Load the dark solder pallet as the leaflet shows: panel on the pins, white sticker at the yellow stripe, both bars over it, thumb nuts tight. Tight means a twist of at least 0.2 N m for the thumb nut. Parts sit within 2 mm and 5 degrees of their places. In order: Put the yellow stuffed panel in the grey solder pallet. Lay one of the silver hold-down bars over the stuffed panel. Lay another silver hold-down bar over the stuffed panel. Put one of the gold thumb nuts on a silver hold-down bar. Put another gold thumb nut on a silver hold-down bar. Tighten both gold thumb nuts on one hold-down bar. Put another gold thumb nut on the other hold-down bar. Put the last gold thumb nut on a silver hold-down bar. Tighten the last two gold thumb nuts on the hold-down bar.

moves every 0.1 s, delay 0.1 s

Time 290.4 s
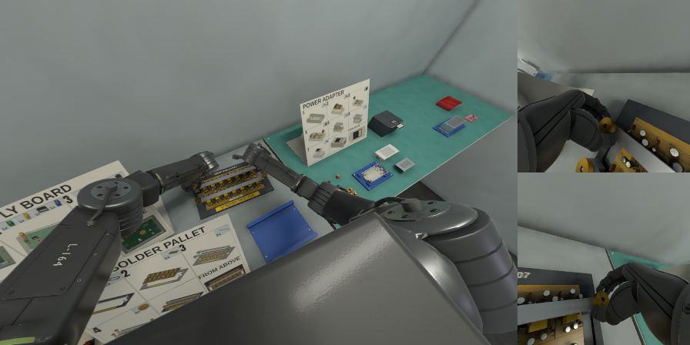C556 R498662373500600500528500596022t511520605i520554605m506556605r492534548l481535544e549612300 L429662342500600500600500501023t513479604i520443605m506443605r492466555l482467550e428579282

R500499498500458500500t500495500i500506500m500505500r500500501 L499499499500503500500t500494499m500502500
R500499498500439500500t501495500i500506500m500505500r500500502l501499502e550483511 L499499499500520500500t501493498m500502499r500500498l501500498
R501499497500429500500t501497500i500505500r500501504l501498503 L500499499500541500500t501491498i500502500m500503499r500500498e466483494
R501499497500425500500t501500500m500502500r500500504l501499505 L500499498500560500500t501490498i500503500r500500498l500500498
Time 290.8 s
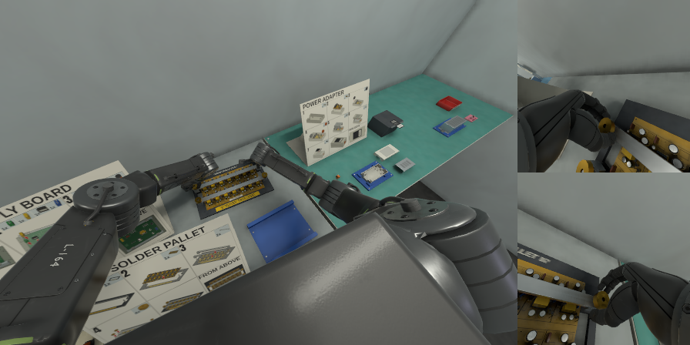C556 R498662373500600499496501600031t512516605i520560605m506560605r492534549l482534544e556611301 L429662342500600500600500496021t513478604i519444605m506444605r492466552l483467547e426579281

R502498497500424501500r500499503 L500500496500569500500t500489497m499504498r500500498l500500498e444487477
R503498500500426502500r500499502 L499499495500572500500t500488497i500503499r500500498e444491472
R503496503500429502500r500500502l500500501 L499499495500573499500r500500498l500499498e449490471
R501495504501440503500l500500501 L499499496500573499500m500504499r500499498e458487475
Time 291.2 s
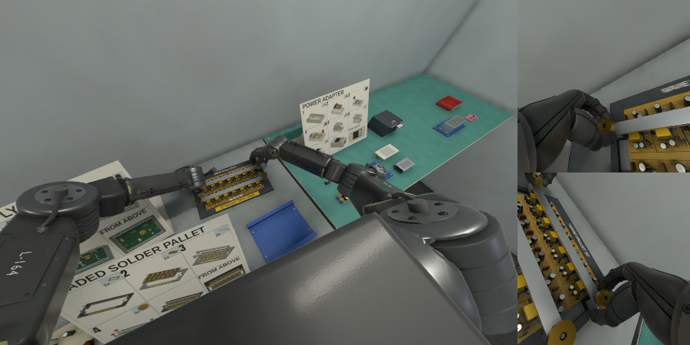C556 R498663372503600499420503559034t513516605i520562605m506562605r492533554l482533549e568600309 L429662342500600500570500429019t514477604i520445605m505444604r492466550l482467545e411574277

R498494503501453504500 L498499496500573499500t498489497e468485481
R496496500501469503500 L498498497501563500500t497490497l500499499
L499498497501549499500
R499498498500493501500 L499498498501531499500r499499499
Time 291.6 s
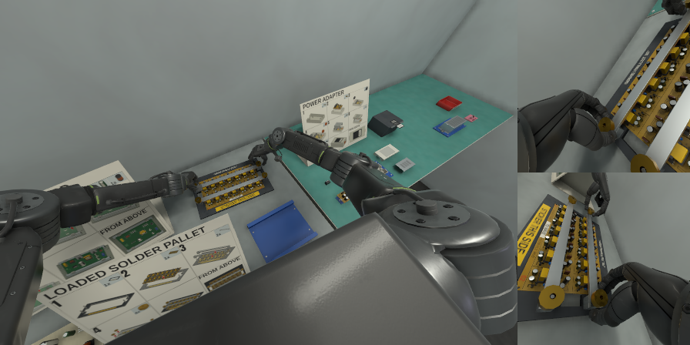C556 R498662374500600500401500514034t513516605i520562605m506562605r492534555l482533550e563596315 L429662342500600499505499400019t514476604i520444605m505444605r492466548l482466543e400569270

hold
L499499499501507500500
hold
hold
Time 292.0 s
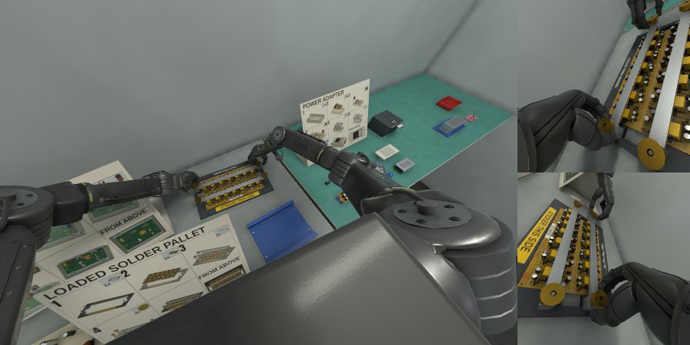C556 R498662373500600500401500511034t513516605i520562605m506562605r492534555l482533550e561595315 L429662342500600500485500401019t514476604i520444605m505443605r491465547l482465543e399567270

hold
R499499498t500502500i500499500m500499500 L499499499500501500500t497492497r500499500
R499499498500501500500t500508500i500494500m500493500 Lt499497499i500501499m500502499
Rt500508500i500491500m500492500 Lt500501500i500499500m500499500r500501500
Rt500505499i499498500m500498499 L500499499500497500500r500501500
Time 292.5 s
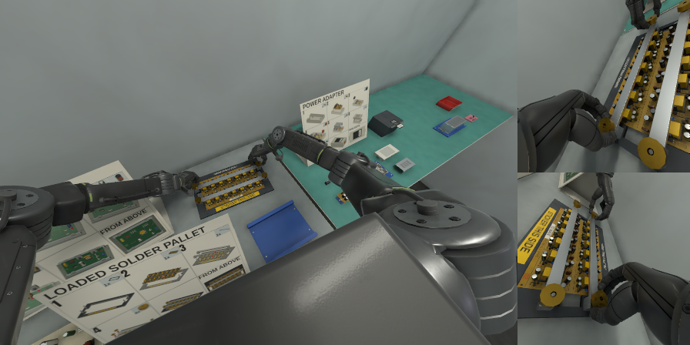C556 R498662373500600500401500511027t513520605i520559605m506559605r492534555l482533550e561595315 L429662342500600500484500401021t514477604i520444604m505443605r491464547l482465543e399567270

Rt501508498i499500500m500500499r500500498l500500498 L500499498500478500500t500501500i500498500m500498500
R499500498500504500500t501512497i499499499m499499499 L500500498500457500500t499502500i500497500m500497500
R500500498500521499500t501511497r500500497l501500498 L500500497500439500500t500504500i500496500m500496500e511531497
R500500497500542499500t501513497i500495499m500495499l501500498e522508486 L500499498500431500500t499505500r500500501l500500501
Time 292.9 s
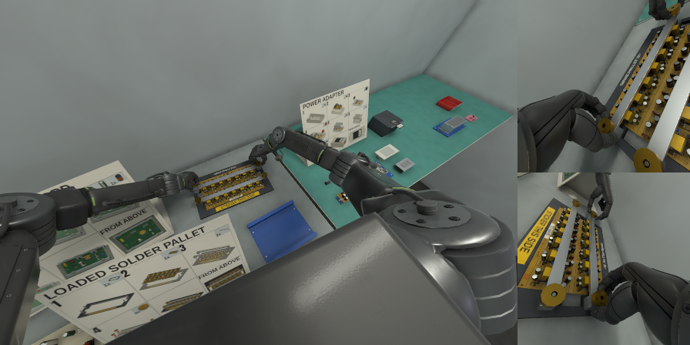C556 R498662373500600500401500514022t512522604i519556605m505556604r492534553l482533548e562595315 L429662342500600500509500400025t514479604i520441605m505440605r491465547l482465543e399570269

R500499496500559499500t502512497r500500498e522517478 L501498498501427500500i500498500r500501503l500501503
R499499496501568501500r500500498l500500498e511527472 L502498499501426501500
R498498497502573502500t503510498r500500498l500500498 L502499498500425501500i500499500r500501505l500501504e554521525
R498498498503575502500i499495499m500493498r500500498 L502500498499426501500t499501500m500499500r500500504e563510530
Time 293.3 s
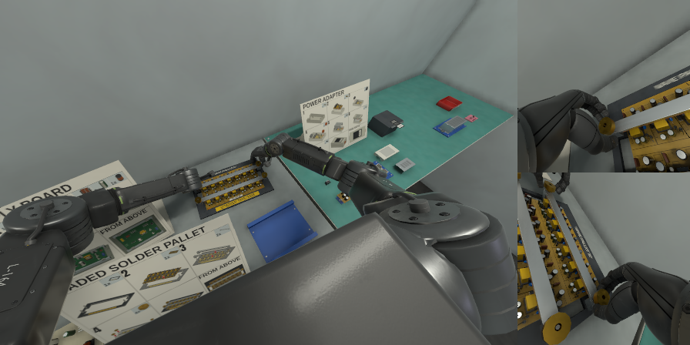C556 R499662373502600498419503558020t511525604i520556605m505557605r492533551l483533546e568599310 L429662342501600500568499427032t513483604i520439605m505438605r492466550l482466545e407578272

R499498499503576501500r499500498l500500498 L501500497499437501500r500500503l501501503e561501530
R499498500502575500500 L500498498500452501500r500500502e551495525
R499498501502564500500 L499497499500470501500r500500502
R499498502502549499500 Ll500500501
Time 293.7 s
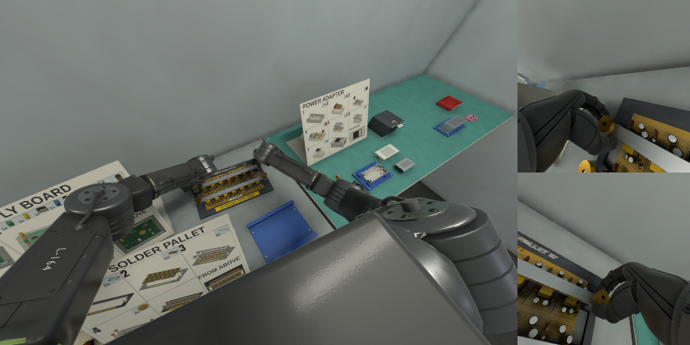C556 R498662373499600499493501600019t513524604i520556605m506557605r492533549l482533544e560610301 L429662342501600500600499493033t512484604i520438605m505437605r492466554l482468549e423580280

R499498501502530499500t502510497m499494498r500501499l500501499 L500498499500494501500
R500498501501516499500
hold
hold
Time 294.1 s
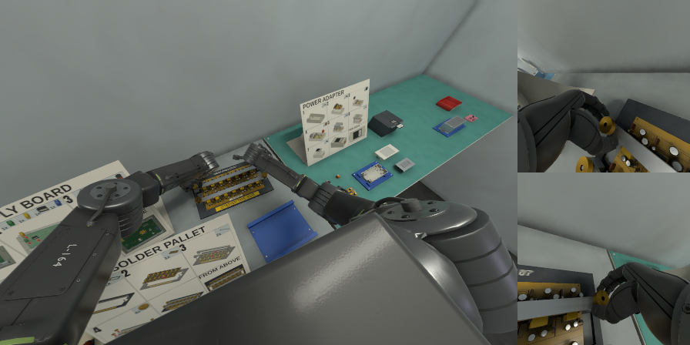C556 R498662373500600500527500596020t512523604i520555605m505556605r492534548l482534543e549613299 L429662342500600500600500501033t512484604i520438605m505437605r492466555l482467550e428579282

Ri500498499r500501500l500501499
hold
R500499499t501509498m500496499l500501500 Lt500499500m500501500
Rt500504499i500499500m500499499l500500501 L499499499t500493500i500506500m500507500
R500499499500501500500t500499500i500500501m500501500r500499500 L498499500500501500500t500492501i500508501m500509501
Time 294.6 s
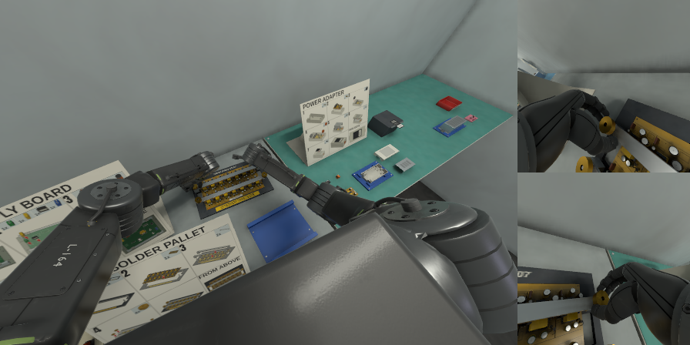C556 R498662374500600500528500596020t513523604i520555604m505556605r492535548l481535543e548613299 L429662342500600500600500501033t512483604i520438605m505438605r492466555l482467550e428579282

Rt500499500i500501500m500501500l500499500 L497499500t500496500i500501500m500501500r500500499
R500499499500499500500t500498500i500502500m500502500 Lt500501500i500501500m500501500r500499500
R500500499500480500500t500498500i500503500m500503500 Li500505500r500500501
R500500498500458499500t500495500i500505500m500505500r500500501l501500501 L499499499500503500500t501495499i500503500m500503499r500500501
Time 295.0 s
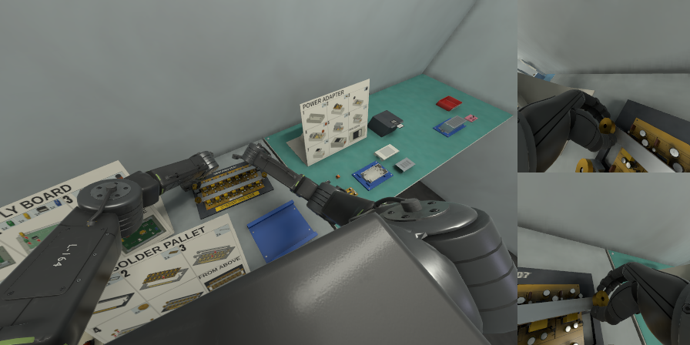C556 R498662374500600500528500596024t512520604i520557605m505558605r492534548l481534543e548613299 L429662342500600500600500500024t512480605i520443605m505443605r492466555l482467550e428579282

R501499498500439500500r500500503l501499503e551483511 L500499499500520500500t501489498i499504499m500505499r500500498l500499498
R502498497500429500500i500504500r500499503 L501499498500542500500t501487497i499503498m500505498l501500498e465483494
R502498497500425501500r500500505l500499505 L500499497500560500500t501490498i499503499m500504499l501500498
R502498498500424501500 L500500496500569499500t500490497r500500498l501500498e443487477
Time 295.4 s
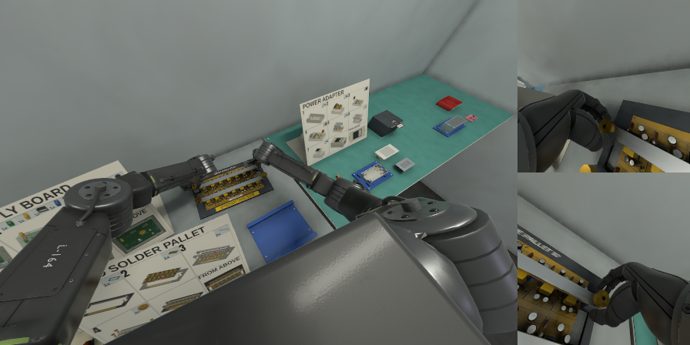C556 R498663373501600499468501595033t512516604i520562605m505562605r492533551l482533546e560609302 L428662343499600500597501477020t513478604i520446605m505445605r492466554l482467548e423578281

R502498500500426502500r500500502 L499499495500572499500t500488497i500504499m500505498r500500498e444489473
R503497503500429502500r500500502 L499499496500573499500r500500498l500500498
R501495504501440503500l501500501 L499499496501574500500i499505499r500500498l500500498
R498494503501453504500 L499499496501573500500t498488497r500500498e468485481
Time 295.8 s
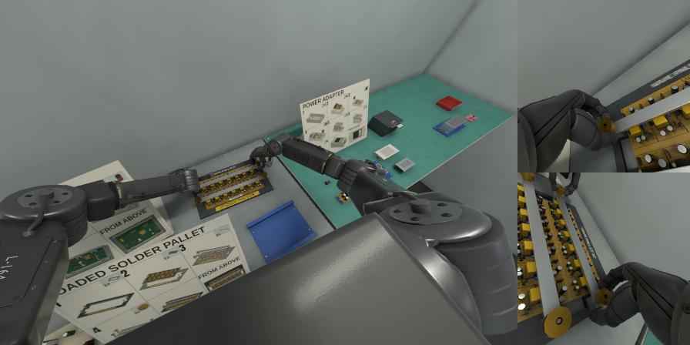C556 R499663373503600499410503544034t512516604i520563605m505562605r492533554l482533549e567598311 L429662342500600500555500417019t514477604i520446605m505445605r492466552l482467546e407573274

R497495500500469503500 L499498496501563499500r500500498l500500498e478487487
L500498497501549499500e488490493
R499498499500493501500 L500498498501531499500t498490497m500506498r500499498l500499499
hold
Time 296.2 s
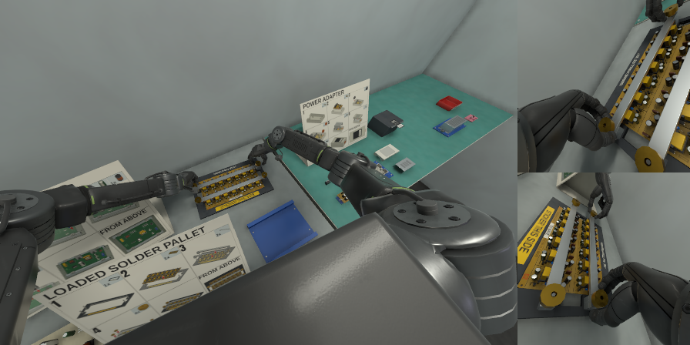C556 R498662374500600500401500512034t512516604i520563605m505562605r492534555l482533550e562596315 L429662342500600500494500400019t513476604i520445605m505444605r492466549l482467544e399569269

hold
L500499498t498492498m500506498r500499499l500499499
L500499498500501500500t498494499i500504499m500505499
hold
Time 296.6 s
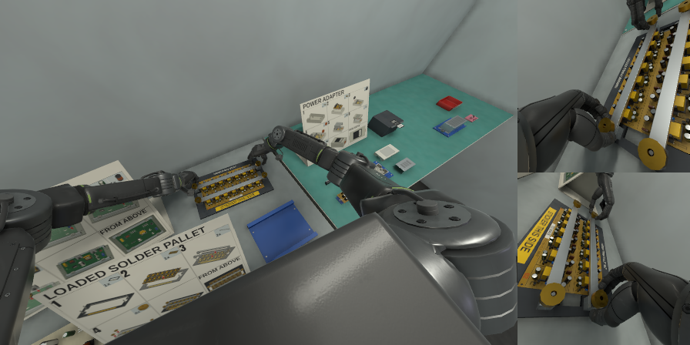C556 R498662374499600500401500511034t512516604i520563605m505562605r492534555l482533550e561596315 L429662342500600500485500401020t513477604i520445605m505444605r492465548l482466543e399568269

Lt498493498m500505498r499499499
Rt500502500i500499500m500499500 Lt499494498i500503499m500504498
R500499498t500507500i500494500m500494500 Lt500498499i500501499m500502499r500500499
R500499497500501500500t500511500i500489500m500490500 L500499498500501500500t500501500i500499500m500500501r501501500
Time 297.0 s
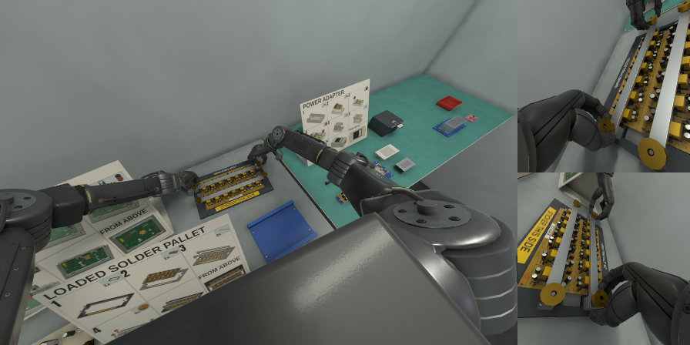C556 R498662374500600500401500511033t512516604i520562605m505562605r492534555l482533550e561596315 L429662342500600500485500401020t512477604i520445605m505444605r491464547l482465543e399568269

Rt501504499i500499500m500499500 Lt500501500m500499500
R499498497t501507498i499500499m500500499r500501498l500500498 L500499498500500500500t500502500i500498500m500498500
Rt502511497i499499499m500499499r500500497 L501500498500483500500t500503500i500498500m500498499
R499499498500502500500m500497499 L501500498500461500500t500505500i500495500m500496500r500500501e502525492
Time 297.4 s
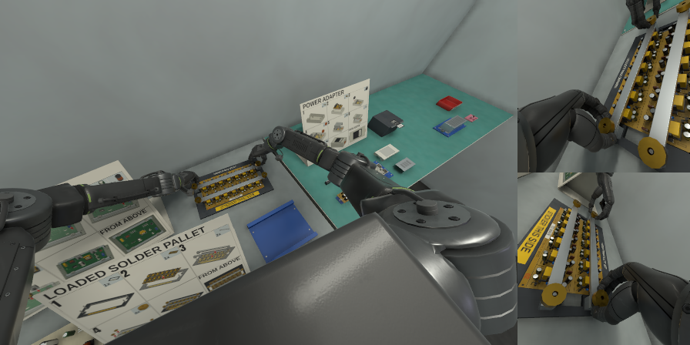C556 R498662373500600500401500512023t512522604i519557605m505557604r492534554l482533549e561596315 L429662342500600500484500401024t513479604i520443605m505442605r492465547l482465543e399567269

R499499498500517499500t502512497i500496499m500496499r500500498l501500498 L500500497500442500500t500505500i500495500m500496500r500502502l500500502
R500499498500538499500t502512497i500496499m500496499r500500498 L499499498500432500500r499501505l500501503
R500499497500556499500r500500498l500500498e523514479 L500498498501427500500l500502505e533528513
R499499496501567501500t502512497r500500498l500500498 L501499498501425501500r500500503l500501502
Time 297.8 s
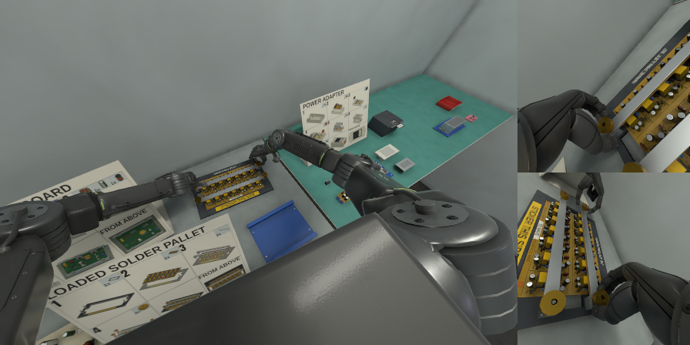C556 R499662373502600499405502532020t512523604i520556604m505556604r492534551l483533547e564596314 L429662342501600499540499408033t512484604i520438605m505438605r492466551l482466545e400575268

R498498497502572502500i499496500r500500498 L502499498500424501500r500500502l500500501e554521526
R498498498503575502500m500494498r500500498l500501498 L502500498499425501500r500500502l500500501e563509533
R499498499503576501500t503509498m500493498r500501498 L501500498499435501500e562497533
R499498499502576500500 L499498499500449502500r500500502e554490529
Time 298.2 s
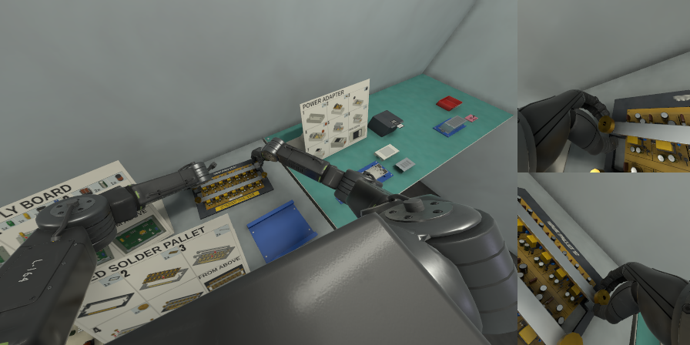C556 R498663373501600498443502582019t511525604i520556605m505558605r492533549l482533545e566604305 L429663342501600500590499456034t512484604i520438605m505438605r492466553l482467547e414582274

R500498500502567500500 L499497499500467502500l501500501
R500498500502552499500 L498496500l501500501
R500498500502534499500t501510497r499501499l500501499 Ll500500501
L500498499l500500501
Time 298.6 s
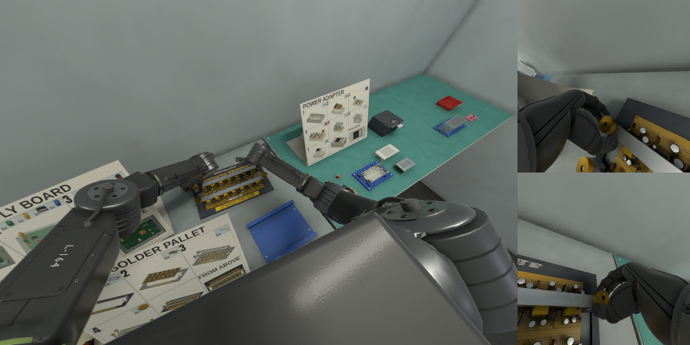C556 R498662373499600499512501599019t513524604i519556605m505557605r492534548l482534544e553612299 L429662341500600500600500499034t512484604i520438605m505438605r492466555l482467549e427579281

Ll500500501
R501498500500503499500t500507498i500497499m500496499r500501500
Rt500506498i500498499
hold
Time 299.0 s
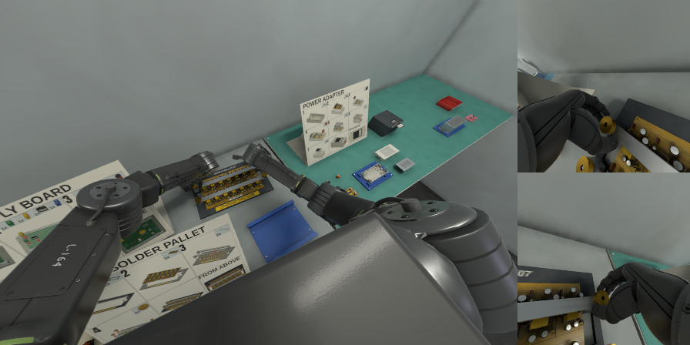C556 R498662373500600500527500596020t513524604i520555605m505556605r491535547l482535543e549613299 L429662342500600500600500501034t512484604i520438605m505438605r492466555l482467550e428579281

Rm500497499 Lt500499500i499501500m501501500
Rt500504499i500499500m500499499 L500499499t500494500i499506500m501507500
R500499499500501500500t500501500i500501500m500501500 L499499500t500489500i500511500m500511500
Rt500499500m500501500 Lt500496500i500502500m500502500
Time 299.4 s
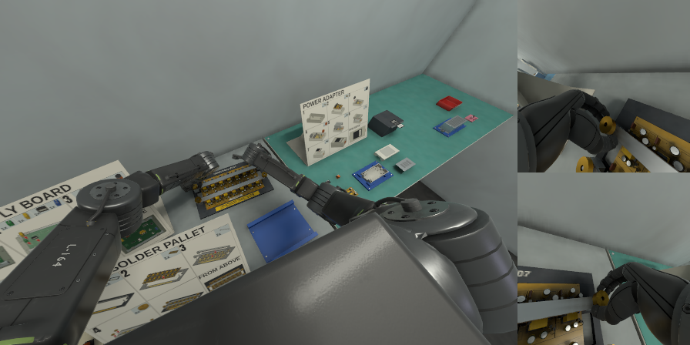C556 R498662373500600500528500596021t513522604i520555605m505556605r492536547l482535543e548613299 L429662342500600500600500501027t512481604i520441605m506442605r492466555l482467550e428579281

Rt500499500i500502500m500502500 L499499500t501493498i499502499m500502498r500500498l500500498
R500499499500484500500t500498500i500503500m500503500 Lt501489496i499503498m500503497
R500500498500462500500t500496500i500504500m500504500 L499499499500501500500t501490497r500500497l501500498
R501500498500442500500t500496500i500504500m500504500r500498502l500500502 L499499499501516500500t501489498i500505499m500505499l501499498
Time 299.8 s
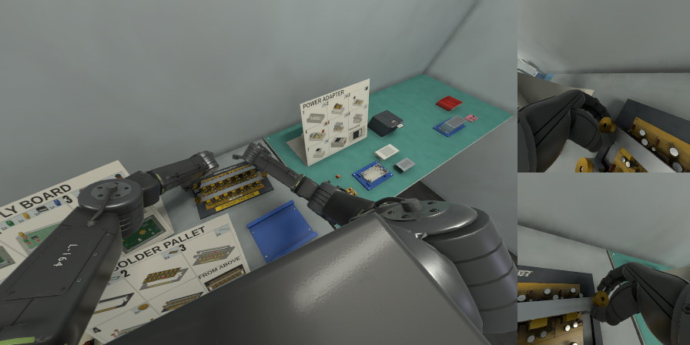C556 R498662374500600500522500598026t513520604i520558605m505559605r492536547l482535543e549613299 L429662342500600500600500501021t512477604i520444605m505444604r492466554l482467548e428579282

R501499497500431500500i500504500r500497503l500499503e553476515 L500498499501538500500r500500498e467483495
R501498497500426501500t500498500r500499505l501498505 L500498498500557500500r500500498l500500498
R501498498500424501500r500500503l500499503 L500499497500569499500t501488497i499505499m500506498r500500498l500500498e444485479
R503498499500425502500r500499503l500500503 L500499496499572499500r500500498
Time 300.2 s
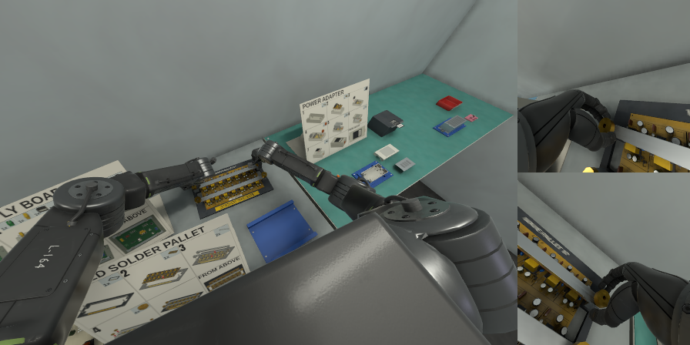C556 R497663373502600499453502588033t512517604i520562605m505562605r492534551l482533547e562607303 L428662343499600500593501464020t513477604i520445605m506444605r492466551l482466546e420576280

R504497502500427502500r500500502l500500501 L500499496500573499500r500500498l500500498
R502495503501437503500r500500502l500500501 L499499496501573500500
R499495503501450504500l500500501 L499499496501574500500e465486479
R497495501500467503500i500498500r500500502 L499499496501566499500r500499499l500499499e475488485
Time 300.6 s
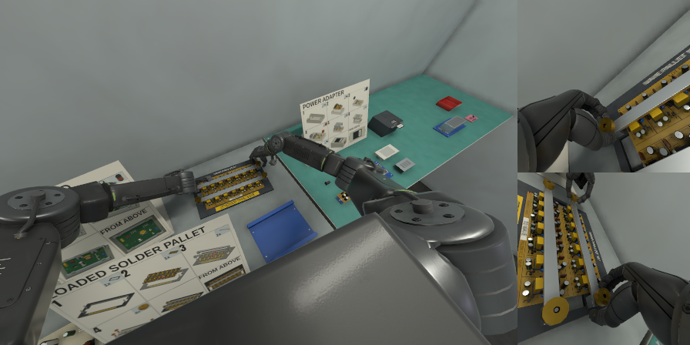C556 R499663373502600500406502533035t512516604i519565605m505562605r492533554l482533549e566597312 L429662342500600500542500409019t513477604i520445605m506444605r492466549l482466544e405572273

R497496499500482502500 L501498496501553499500e486491492
R499497499500492501500 L501498497501535499500e494494497
Rl501499501
Lt499490497r499499499
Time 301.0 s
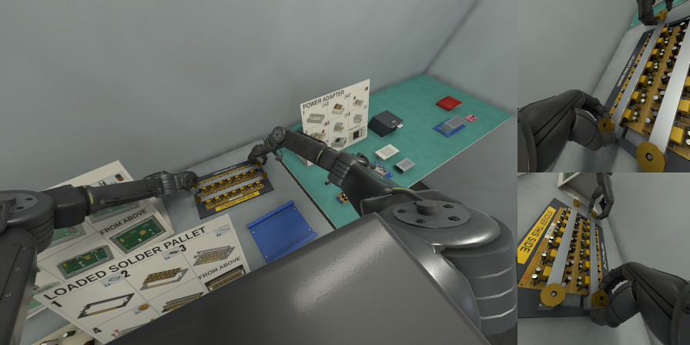C556 R498662373500600500401500512034t512516604i520562605m505562605r492533556l482533549e562596315 L429662342500600500492500400019t513476604i520444605m506444605r492466548l482465543e399569269

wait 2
L501499498
Ri500501500 Lr500499500
R499499498t500506500i500495500m500495500 L501499498500501500500t500495499i500502500m500503499
Rt500511500i500490500m500489500 Lt500501500i500499500m500499500r500501500
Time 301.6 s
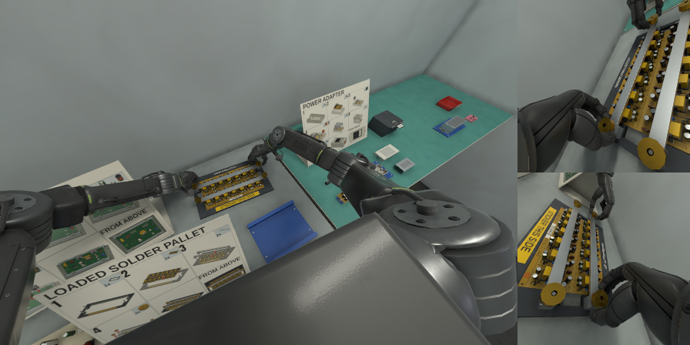C556 R498662373500600500401500511034t512516604i520562605m505562605r492533556l482532550e561596314 L429662342500600500485500401019t513476604i520444605m506444605r491465547l482465543e399568269

R499499498500501500500t500503500i500499500m500499500 L501499498500502500500r500501500
Rt501506499i500500499m500500499r500500498l500500498 L501499498500501500500t500502500i500498500m500499500
Rt501511497i500499499m500500499 L501500498500487500500t500502500i500498500m500498500
Rm500497499r500500497l501500498 L500500498500465500500t500503500i500497500m500497500e501522493
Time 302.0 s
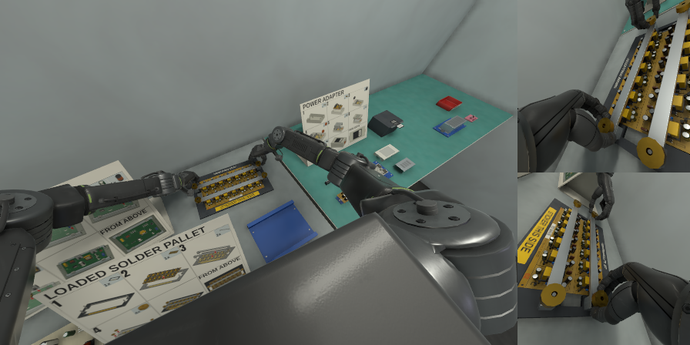C556 R498662373500600500401500511024t512520605i520557605m505557605r492533556l482532550e561596315 L429662342500600500484500401022t512477604i520443605m506442605r491465547l482465543e399568269

R500499498500513500500t501512497i499496500m500496499l501500498 L500500498500445500500t500505500i500496500m500496500r500500502l500502502
R500499498500534499500t501512497i499496499m500496499r500500497 L499499498500433500500t500505500r500501505l500502505e519530503
R500499497500553499500l500500498e524513481 L500498498501428501500m500499500
R499499496501565500500i500496499r500500498l500500498 L500498498501426501500i500499500l501500502
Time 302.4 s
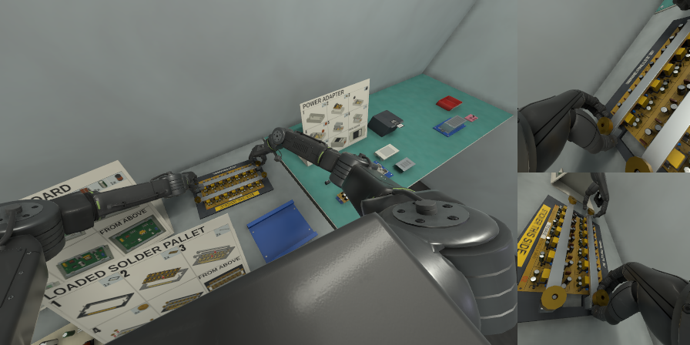C556 R498662373500600500402500517021t512523604i519556605m505556604r492533553l483533547e563596314 L429662342500600499519499402030t512481604i520439605m506438605r491465549l482466544e400575268

R499498497502571501500t502511497r500500498l500500498e501532468 L501499499500425501500r500500502l501500501e552523523
R498498498502574502500t503510498m500494499r500500498 L502500499500424501500l501500501e562512531
R499498499503576501500t504509498m500493498r500501498l500501498 L502500498499432501500r500500502l500500502e564498534
R500498500503577501500 L501499498500445502500r500500502e558491530
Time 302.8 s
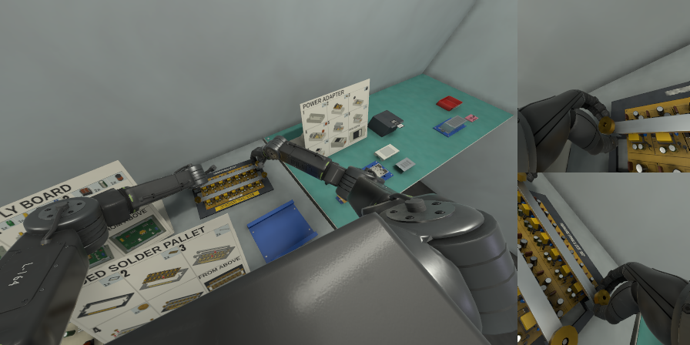C556 R498663373502600498433502574019t511525603i520556604m505558604r492533550l482533545e566604306 L429662342501600500582499443033t512484604i520438605m506437605r491466553l482467548e413582274

R500498500502569500500 L499496499500463502500
R500498500502555499500 Ll500500501
R500498500501537499500t501509497r499501499l500501500
R500498500501521499500t500510497i499495499 L500498499500497500500
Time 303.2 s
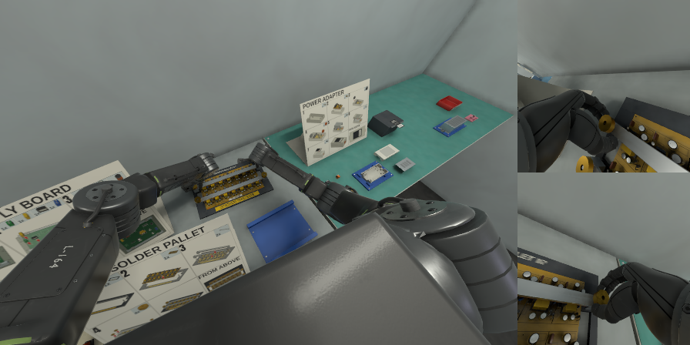C556 R498662373499600499510501600019t514524604i520555604m505557604r492534548l482534543e553612299 L429662342500600500600500499034t512484604i520438605m506437605r491466555l482467550e427580281

hold
Rt501509498i499497500m500495499r500501499l500501499 L500499498
Rt501507499i500498500
Rr500501499
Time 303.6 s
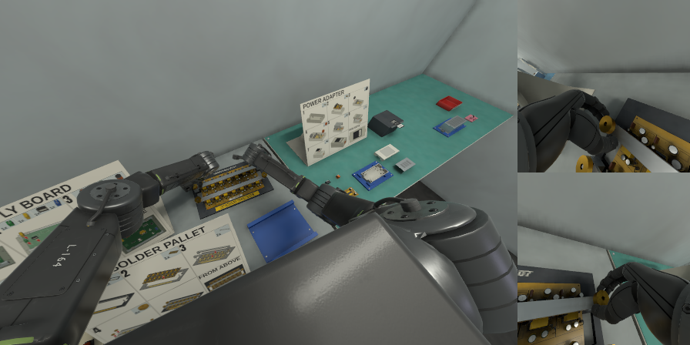C556 R498662373499600500527500596019t513524604i520555604m505556604r491535548l482535543e548613298 L429662342500600500600500501034t512484604i520438605m506437605r491466555l482467550e428580281

Rt501508498
Rt500504499i499499500m500498499 L499499499t500495500i500505500m500506500
R500499499500501499500t500500499i499500500m500501500 L497499500t500489500i500511500m500511500
Rt500499500i500501500 L497499500500501500500t500496500i500501500m500502500
Rt500499500i500502500m500502500 Lt501494498i499502499m500501498r500500498l501500498
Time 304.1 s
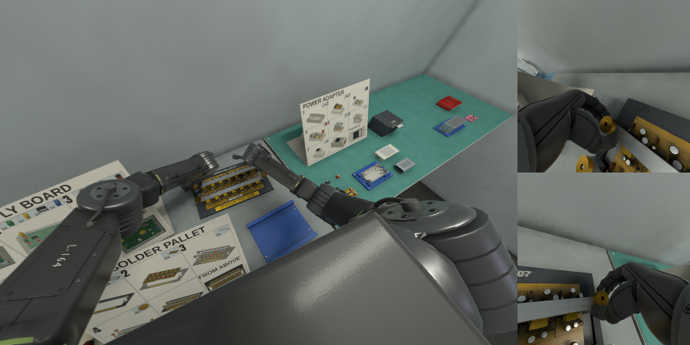C556 R498662373500600500528500596021t513522604i520555605m506557605r491536547l482535542e548613299 L429662342500600500600500501024t512479604i520442605m506443606r491466555l482467550e428580281

R501500499500489500500t500498500i500503500m500502500 Lt501490497i499503499m499502498
R501500499500467500500t500498500i500503500m500503500 Lr500500497
R501500498500446500500t500495500i500505500m500504500r500500501l500499501e547487508 L499499499500512500500t501489498i500505499m500505499l501500498e491493500
R501499498500432500500t500496500r500498505l501498505 L499499499501533500500i500505499r500500498
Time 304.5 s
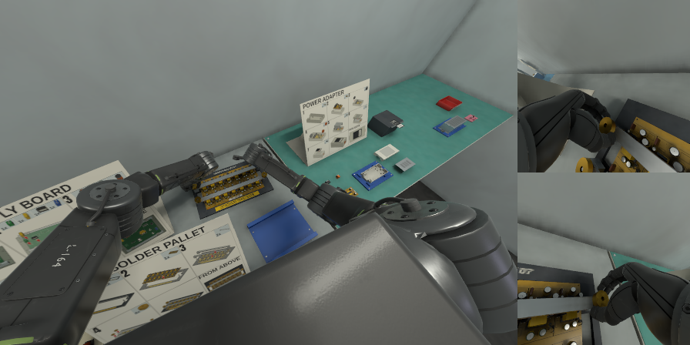C556 R498662374501600500524500597025t513520604i520558605m506559605r491536547l482535542e550613299 L429662342500600500600500500021t512477604i519443605m505443604r492466553l482467548e428580281

R501499496500426501500i500503500r500499504l500499503 L499499499501553500500t501488497m500505499r500500498l500500498
R501499497499424501500l500499505 L500500497500566500500r500500498l500500498e446484481
R502498499499425502500r500499503 L499499496500572500500r500500498e443490473
R503497502500426502500l501499503 L499499496500575500500r500500498l500499498e447489472
